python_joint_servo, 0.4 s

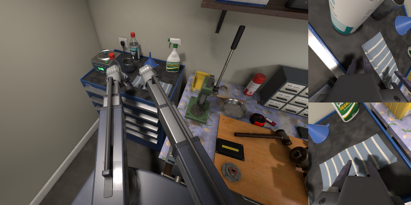R joints -42 148 148 -24 -66 80, 696 298 102, 54 0 -84, -46 -84 -29, 48. L joints 33 51 76 17 -65 28, 611 458 94, 49 1 -87, 78 -44 44, 20. Torso joints 612. Camera 31 31 758, 59 24 -77, 38 -92 0
right.servo_j([-0.737, 0.148, 0.148, -0.414, -1.157, 1.399])
right.gripper.move(0.048)
left.servo_j([0.573, 0.051, 0.076, 0.294, -1.138, 0.484])
left.gripper.move(0.020)
torso.move(0.612)

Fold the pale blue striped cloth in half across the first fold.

right.servo_j([-0.757, 0.160, 0.160, -0.441, -1.149, 1.104])
left.servo_j([0.581, 0.049, 0.074, 0.307, -1.141, 0.428])
